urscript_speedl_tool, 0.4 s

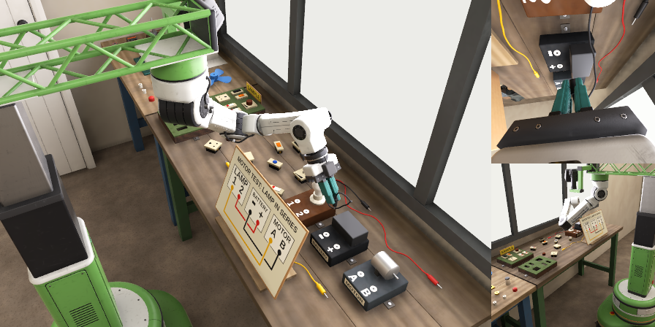R 226 892 905, 35 84 -42, 81 -4 59, 12. Base. Camera 1060, -2 64 77, 100 3 0

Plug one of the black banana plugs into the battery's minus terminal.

speedl(in_tool([0.054, -0.067, 0.118, 0.05, -0.07, -0.06]), a=5)
rq_move(255)
set_base([0.000, 0.000, 0.000])
